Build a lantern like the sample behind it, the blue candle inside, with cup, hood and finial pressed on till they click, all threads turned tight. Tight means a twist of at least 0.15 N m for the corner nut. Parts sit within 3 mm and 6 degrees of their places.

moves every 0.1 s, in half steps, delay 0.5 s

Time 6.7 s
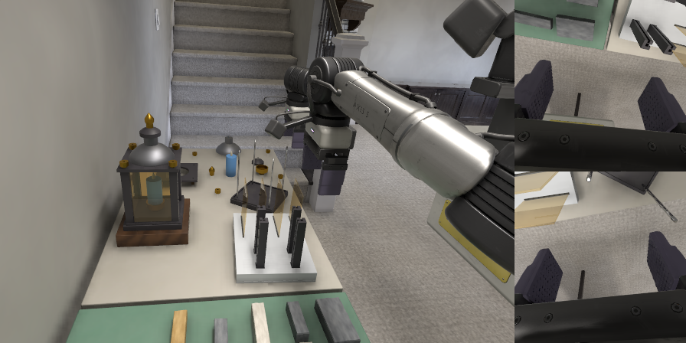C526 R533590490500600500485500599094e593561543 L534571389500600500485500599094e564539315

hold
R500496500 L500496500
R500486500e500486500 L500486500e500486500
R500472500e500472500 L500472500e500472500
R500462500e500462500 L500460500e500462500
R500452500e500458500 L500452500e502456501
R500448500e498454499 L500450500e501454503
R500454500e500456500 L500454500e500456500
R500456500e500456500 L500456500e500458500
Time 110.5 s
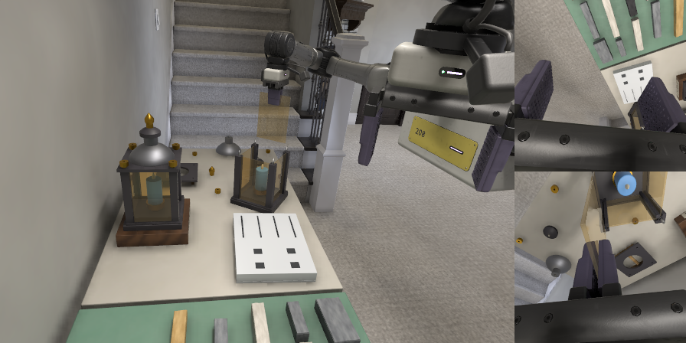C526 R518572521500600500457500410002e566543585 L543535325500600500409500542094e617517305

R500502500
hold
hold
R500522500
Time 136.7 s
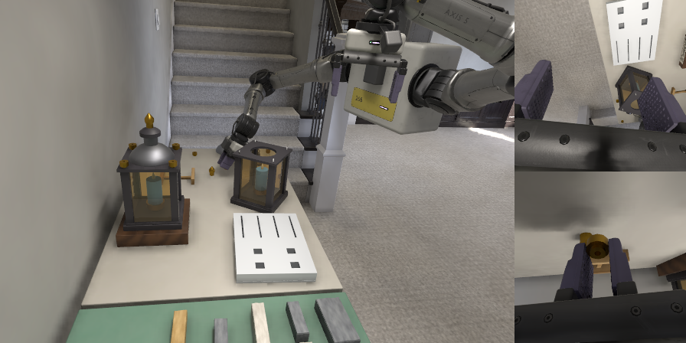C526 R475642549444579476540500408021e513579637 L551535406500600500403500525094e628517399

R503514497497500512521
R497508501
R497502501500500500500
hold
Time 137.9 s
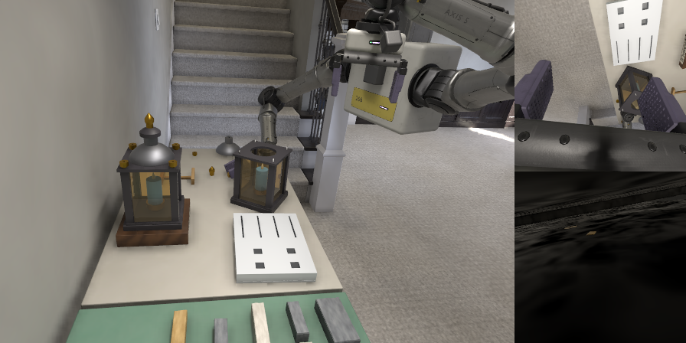C526 R479646547414534463540500408042e522594637 L551535406500600500403500525094e628517399

R496488498525500443500
R499496497528500436500
R501500498527500433500e458442472
R502502501527500433500
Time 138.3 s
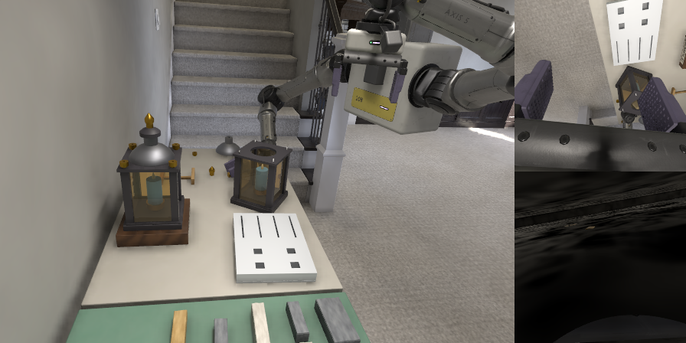C526 R479643547416541464540500408042e520591638 L551535406500600500403500525094e628517399

R502500501528500432500
R504502500530500432500
R506498501530500432500
R506496501522500446500
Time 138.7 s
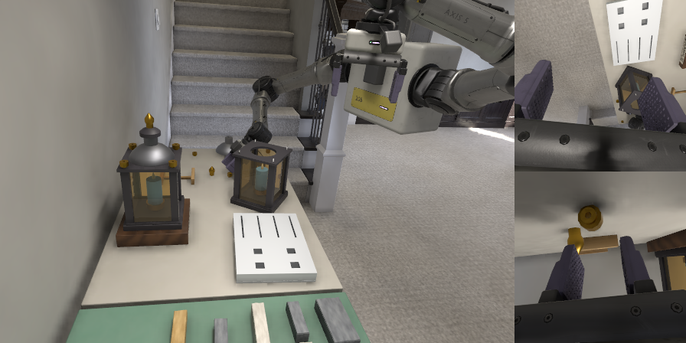C526 R478642546443579476540501408042e512579635 L551535406500600500403500525094e628517399

R504496500510502474500
hold
hold
hold
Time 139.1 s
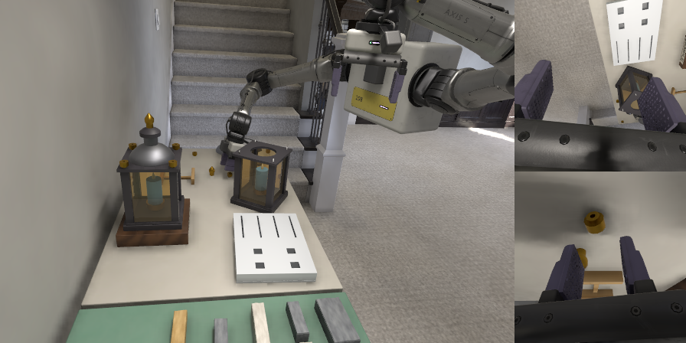C526 R479642547488599496541501409042e505572624 L551535406500600500403500525094e628517399

R496522500500496500497
R494542504500492500492
R497550503
R499542502
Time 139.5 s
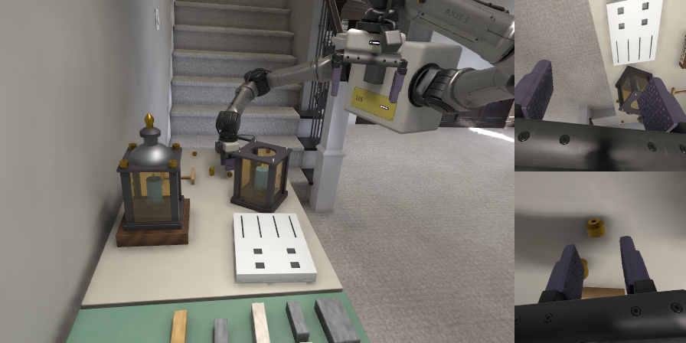C526 R479641547500600500540500408042e503572621 L551535406500600500403500525094e628517399

R500526500
hold
hold
R500500500500500500479
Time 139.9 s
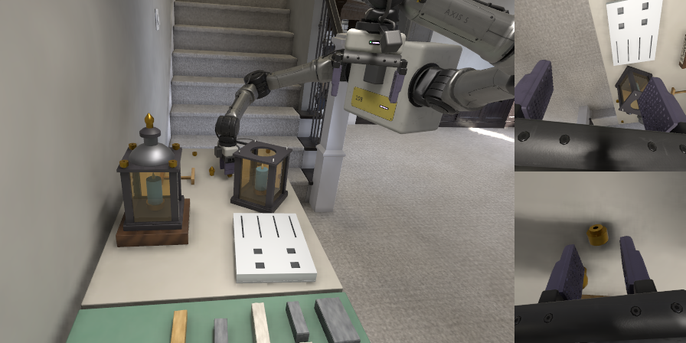C526 R478648547500600500543500410042e504575620 L551535406500600500403500525094e628517399

hold
hold
hold
hold
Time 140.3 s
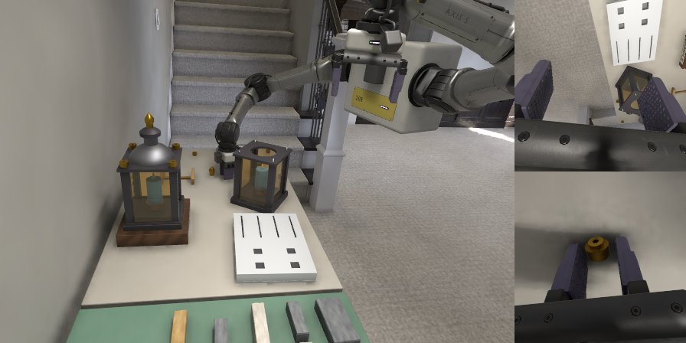C526 R478651547500600500543500410034e504577619 L551535406500600500403500525094e628517399

R500500500500500500492
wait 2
R500472500
R500442500
R497414501
R500396500500500500500
R502384495494498504500
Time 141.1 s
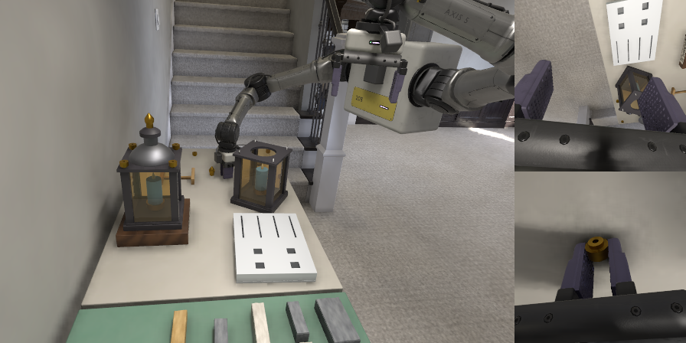C526 R478652547500600500543500410019e504577619 L551535406500600500403500525094e628517399

R509382491485494509500e498446534
R519388482470486519500
R528394471455480533500
R538412464444476543500
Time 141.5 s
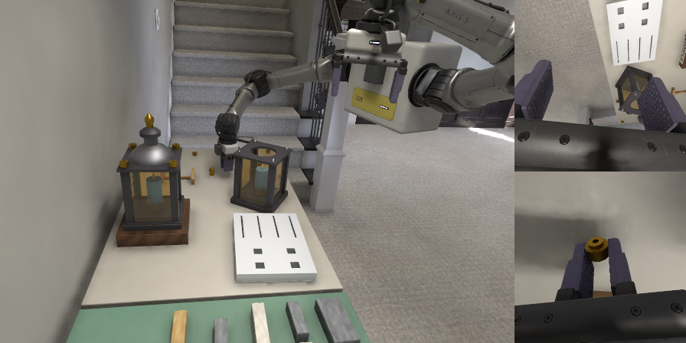C526 R478638547500600500543500410019e503569623 L551535406500600500403500525094e628517399

R542430460441474550500
R545444459438474556500
R544452460441476559500
R542458464446480557500
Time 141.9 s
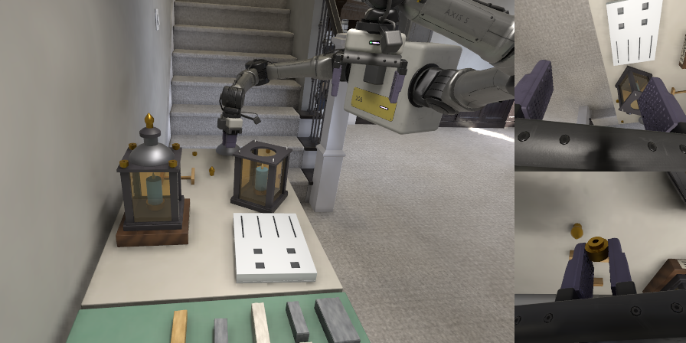C526 R481613544489598483550491414019e505560633 L551535406500600500403500525094e628517399

R541462466450484554500
R540464470454488554500
R538466473457492553500
R535472476458496549500
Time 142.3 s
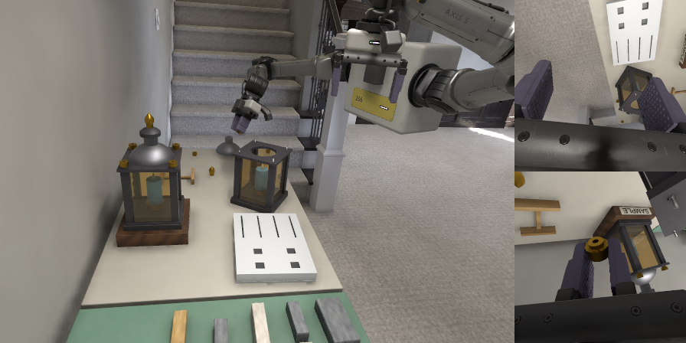C526 R490598536462571441571481432019e513563646 L551535406500600500403500525094e628517399

R525500483469498535500
R513528490485500520500
R503528497494500508500
hold
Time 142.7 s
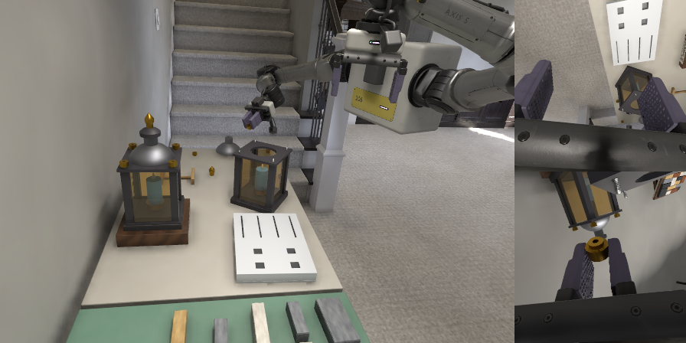C526 R499589529450527418584491446019e520576649 L551535406500600500403500525094e628517399

hold
hold
R500518500
R500534500
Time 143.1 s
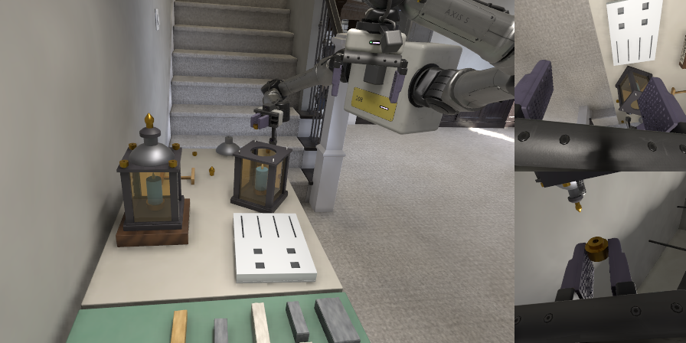C526 R504590526448500415585500448019e526589647 L551535406500600500403500525094e628517399

R500534500
R500526500
R498518499
R500514500
